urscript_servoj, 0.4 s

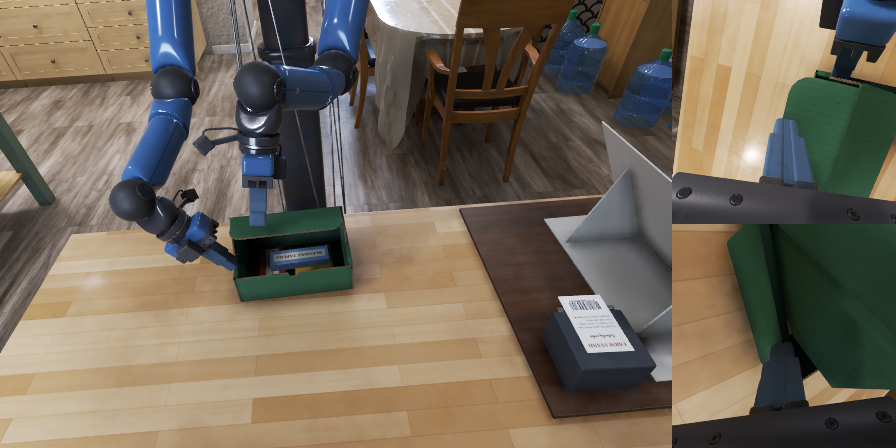R joints 3 27 58 35 -90 -8, 581 -117 86, -3 58 -82, -5 81 58, 0. L joints -24 30 85 1 -95 119, 617 -31 231, 30 -15 -94, -95 -10 -29, 0. Torso joints 771. Base. Camera 1165 100 705, -74 1 -67, 5 100 -4
servoj([0.0591, 0.4714, 1.0193, 0.6126, -1.5745, -0.1468]) # right
rq_move(255) # right
servoj([-0.4250, 0.5262, 1.4783, 0.0089, -1.6631, 2.0812]) # left
rq_move(255) # left
set_torso([0.771])
set_base([0.000, 0.000, 0.0000])

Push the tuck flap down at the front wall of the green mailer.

servoj([0.0551, 0.4725, 0.9984, 0.6019, -1.5562, -0.1533]) # right
rq_move(251) # right
servoj([-0.3849, 0.6488, 1.1336, 0.1235, -1.6402, 2.0368]) # left
